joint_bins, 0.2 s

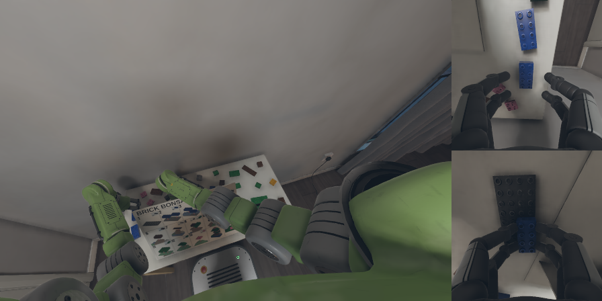R joints -41 28 18 25 156 84 -5, 462 129 27, 0 0 -100, -93 -36 0, 25, tips 18 -20 145, 18 20 145, -18 21 145, -18 -20 145. L joints 25 3 25 63 145 110 31, 467 374 68, 0 0 -100, -3 100 0, 56, tips 18 36 147, 18 -36 147, -18 -36 147, -18 36 147. Torso joints 828. Base. Camera 104 -19 906, 57 -17 -81, -29 -96 0

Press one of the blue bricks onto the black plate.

128 128 128 128 128 128 128 20 128 128 128 128 128 128 128 128 128 128 128 128 128 128 128 128 128 128 128 114 128 128 128 128 128 128 128 128 128 128 128 128 128 128 128 128
